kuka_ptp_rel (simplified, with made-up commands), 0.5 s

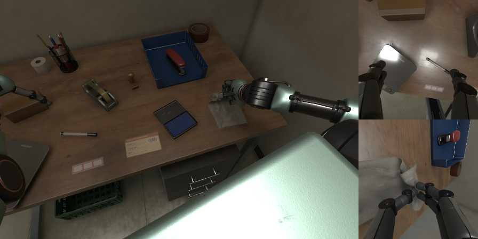R joints -29 68 124 15 -51 66, 473 -441 78, 68 -19 -71, 69 -18 71, 0, tips 0 -9 146, 12 4 146, -12 3 148. L joints 56 0 58 0 -114 90, 656 237 161, 0 0 -100, 0 -100 0, 126, tips 0 75 145, 12 -74 147, -12 -74 147. Torso joints 779. Camera 116 -35 647, 48 -26 -84, -47 -88 0

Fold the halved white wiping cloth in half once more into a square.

R: PTP_REL {A1 -15.01, A2 -7.78, A3 2.22, A4 -37.74, A5 6.25, A6 20.92}
R: GRIP(0.4)
L: PTP_REL {A1 0.01, A2 -0.02, A3 -0.05, A4 -0.01, A5 0.03, A6 0.00}
